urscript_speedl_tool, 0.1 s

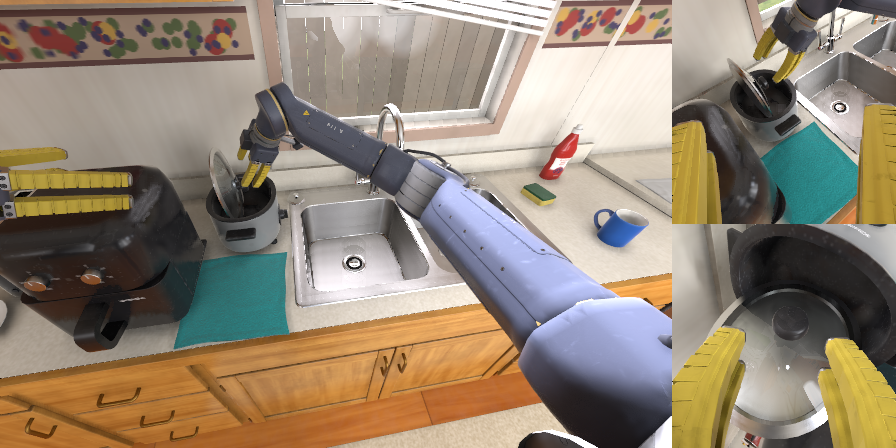R -240 404 648, -52 80 30, 22 47 -86, 63. L -334 213 327, 36 44 82, 91 3 -42, 110. Camera 640, 0 68 73, 100 0 0

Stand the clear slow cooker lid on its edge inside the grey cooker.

speedl(in_tool([-0.017, -0.014, -0.188, 0.00, 0.00, 0.00]), a=5) # right
rq_move(111) # right
speedl(in_tool([0.000, 0.000, 0.000, 0.00, 0.00, 0.00]), a=5) # left
rq_move(0) # left
